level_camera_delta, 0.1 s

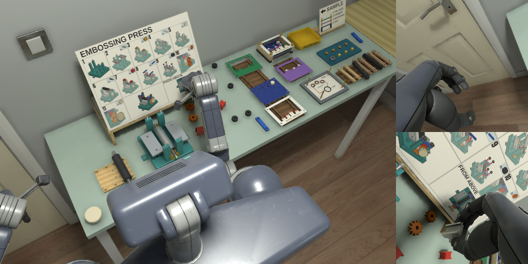R -6 957 864, 25 94 24, -58 -6 81, 15, tips 15 30 124, 24 61 125, 7 60 125, -10 43 56, -22 42 51. L -495 922 391, 0 100 0, 78 0 -63, 37, tips 15 -20 124, 24 -72 125, 6 -73 125, -10 -40 66, -21 -39 59. Base. Camera 1124, 0 81 59, 100 0 0

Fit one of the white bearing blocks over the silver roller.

R443484477498503499485t502522492i499490497m499488494r500500500l500500500 L500500500500500500499t500500500i500500500m500500500r500500500l500500500 B500500500
